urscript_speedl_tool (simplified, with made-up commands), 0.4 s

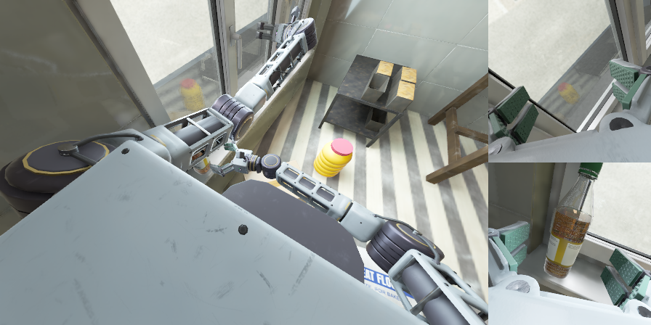R -112 569 392, -93 18 33, 34 0 94, 112. L 112 300 868, -41 26 87, 90 26 35, 112. Camera 1206, 0 84 54, 100 0 0

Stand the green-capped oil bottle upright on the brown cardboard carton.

right: speedl(in_tool([-0.001, -0.004, 0.136, 0.00, 0.00, 0.00]), a=5)
right: rq_move(0)
left: speedl(in_tool([0.000, 0.000, 0.000, 0.00, 0.00, 0.00]), a=5)
left: rq_move(0)
